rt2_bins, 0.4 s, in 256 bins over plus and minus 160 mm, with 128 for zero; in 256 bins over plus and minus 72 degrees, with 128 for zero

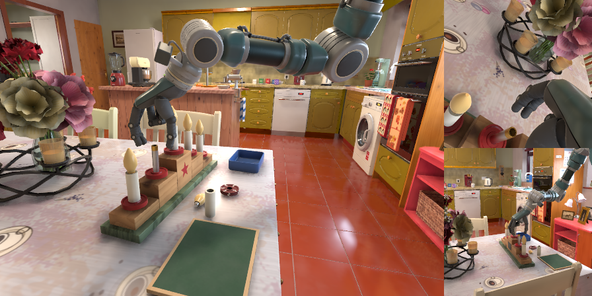R 518 -182 158, 0 1 -100, 98 -20 0, 56, tips 14 11 124, 24 82 125, 6 82 126, -10 40 63, -22 40 55. Base. Camera 314 284 297, 12 -95 -30, -99 -13 2

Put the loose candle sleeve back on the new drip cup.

0 95 134 136 128 128 128 106 128 128 128 128 128 128 128 128 128 128 128 130 128 128 130 128 128 128
